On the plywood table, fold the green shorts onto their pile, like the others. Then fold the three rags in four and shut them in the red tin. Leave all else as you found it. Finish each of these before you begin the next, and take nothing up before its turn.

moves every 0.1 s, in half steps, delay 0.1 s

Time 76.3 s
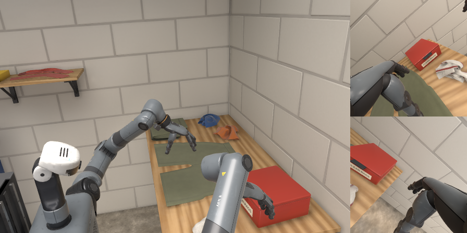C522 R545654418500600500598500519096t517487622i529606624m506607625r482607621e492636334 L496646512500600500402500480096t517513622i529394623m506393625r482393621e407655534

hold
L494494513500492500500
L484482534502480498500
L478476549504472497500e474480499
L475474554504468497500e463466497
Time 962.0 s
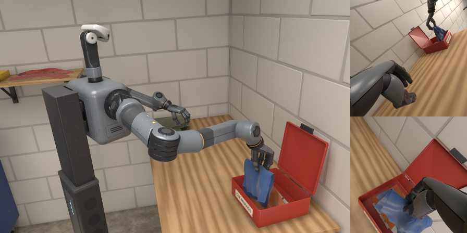C522 R576664494491599494585510551000t515538623i524552625m506554626r487548621e483600438 L501667632532594487413534535025t517474623i525433624m506433624r486433621e383605659

R488530498498502502500
R483538496 L500500500
R485534496498502502500
R492528497499504504500
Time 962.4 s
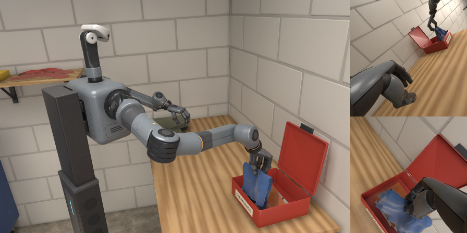C522 R573670493490599494586512550000t515538623i524552625m506554626r487548621e482602438 L501667632532594487413534535025t517474623i525433624m506433624r486433621e383605659

R500520500499504504500
R506518503498504502500
R508518503498504502500
R513516504499504504500
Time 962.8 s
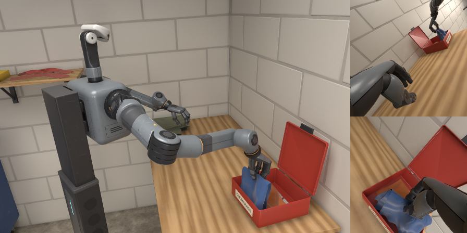C522 R574675493487599493587515547000t515538623i524552625m506554626r487548621e484604439 L501667632532594487413534535025t517474623i525433624m506433624r486433621e383605659

R519514506497504504500
R523512507497506504500
R525512507499506504500
R525512507499504504500
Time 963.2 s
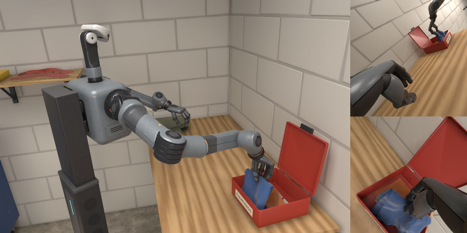C522 R578678494483598491588519544000t515538623i524552625m506554626r487548621e490606443 L501667632532594487413534535025t517474623i525433624m506433624r486433621e383605659

R525512503499504504500
R525512503498506502500
R523512505498504502500
R523514505498504502500
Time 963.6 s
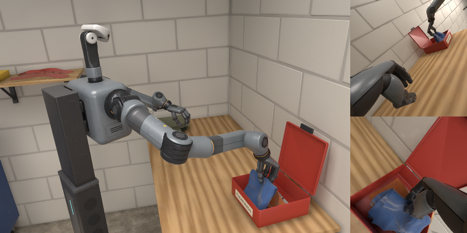C522 R583681495480598491589522540000t515538623i524552625m506554626r487548621e494609448 L501667632532594487413534535025t517474623i525433624m506433624r486433621e383605659

R521516505498504502500
R519520506499506504500
R519518506499506504500
R519518506498504502500
